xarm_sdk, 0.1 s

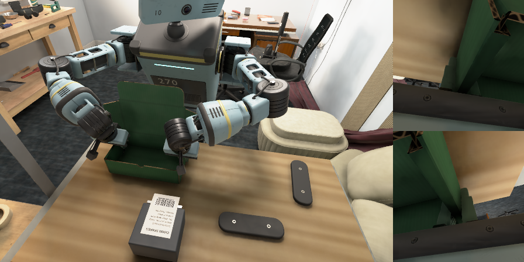R 465 -132 57, -45 -5 -89, 4 -100 4, 10. L 460 118 41, -38 -1 -92, 3 -100 0, 9. Base. Camera 953 248 627, -74 -13 -66, -20 98 3
right.set_servo_cartesian([465.3, -132.3, 57.3, 177.5, 26.7, 1.0])
right.set_gripper_position(81)
left.set_servo_cartesian([459.8, 117.8, 41.2, -179.9, 22.5, 1.7])
left.set_gripper_position(73)
base.move(0.0, 0.0, 0.0)

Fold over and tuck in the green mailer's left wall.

right.set_servo_cartesian([464.8, -131.2, 34.2, 176.2, 26.7, 0.9])
right.set_gripper_position(48)
left.set_servo_cartesian([459.7, 115.6, 40.3, -180.5, 23.4, 1.3])
left.set_gripper_position(58)
base.move(0.0, 0.1, 0.0)
